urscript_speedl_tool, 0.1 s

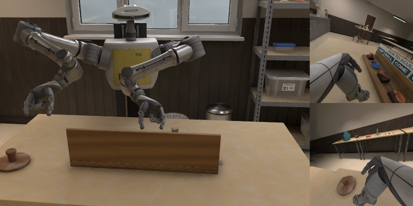R -464 459 1101, 0 68 -73, -100 0 0, 45, tips 12 8 134, 16 93 136, 7 47 80, -11 43 71. L -16 526 1110, -4 64 -77, -100 0 5, 39, tips 12 -13 134, 16 -89 135, 7 -47 79, -11 -44 70. Base. Camera 601, 0 36 93, 100 1 0

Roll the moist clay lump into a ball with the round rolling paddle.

speedl(in_tool([0.000, 0.000, 0.000, 0.00, 0.00, 0.00]), a=5) # right
rq_move(145) # right
set_thumb([0.000, 0.000, 0.000]) # right
set_index([0.000, 0.000, 0.000]) # right
set_middle([0.000, 0.000, 0.000]) # right
set_ring([0.000, 0.000, 0.000]) # right
speedl(in_tool([-0.140, -0.119, -0.136, 0.12, -0.01, -0.11]), a=5) # left
rq_move(158) # left
set_thumb([0.000, 0.000, 0.000]) # left
set_index([0.000, 0.000, 0.000]) # left
set_middle([0.000, 0.000, 0.000]) # left
set_ring([0.000, 0.000, 0.000]) # left
set_base([0.000, 0.000, 0.00])
